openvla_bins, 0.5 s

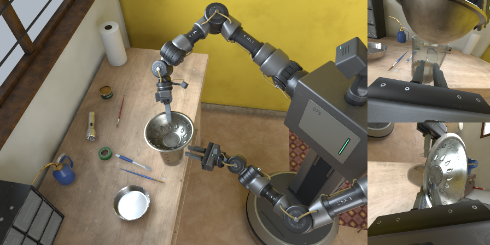R -62 -19 1306, 12 98 17, 1 17 -99, 12. L 24 122 1312, -93 -22 30, 36 -76 54, 22. Camera 2104, -6 -60 -80

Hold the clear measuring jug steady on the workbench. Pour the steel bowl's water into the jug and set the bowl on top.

128 133 133 132 127 130 78 128 128 128 128 128 128 0
